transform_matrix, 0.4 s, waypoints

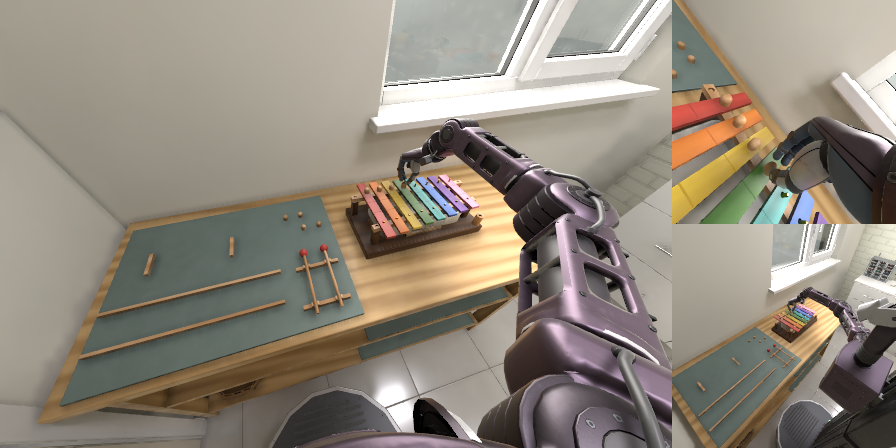R 628 -352 145, 0 0 -100, 95 32 0, 10, tips 13 27 104, 20 49 106, 5 50 105, -8 34 55, -18 32 50. Base. Head -13 47. Camera 129 -21 552, 66 -15 -74, -22 -97 0
matrix: -0.315 0.949 0.000 0.628 0.949 0.315 0.000 -0.352 0.000 0.000 -1.000 0.145; gripper: 0.010; thumb: 0.013 0.027 0.104; index: 0.020 0.049 0.106; middle: 0.005 0.050 0.105; ring: -0.008 0.034 0.055; little: -0.018 0.032 0.050
base: 0.000 0.000 0.000
head: -0.226 0.824

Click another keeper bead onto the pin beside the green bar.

matrix: -0.315 0.949 0.000 0.628 0.949 0.315 -0.001 -0.352 -0.001 0.000 -1.000 0.136; gripper: 0.000; thumb: 0.014 0.037 0.101; index: 0.019 0.042 0.103; middle: 0.005 0.044 0.103; ring: -0.008 0.034 0.054; little: -0.018 0.032 0.049
head: -0.225 0.824
